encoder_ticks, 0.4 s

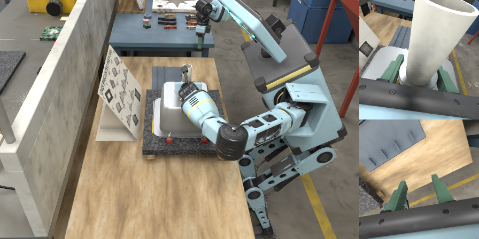R joints 139 92 -86 117 -81 108 43, 370 -483 188, 0 -1 -100, -28 -96 0, 50. L joints 127 39 -93 112 128 -27 -40, 475 -36 220, 0 -92 -40, -100 0 -1, 60. Torso joints 318. Base. Camera 580 1259 1076, -5 -77 -63, -100 4 3
3635,3095,1064,3384,1121,3276,2537,50,3495,2496,990,3327,3509,1739,1594,60,318,0,0,2048

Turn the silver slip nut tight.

3635,3095,1064,3382,1121,3276,2535,50,3468,2555,1026,3337,3535,1686,1549,60,316,0,0,2048
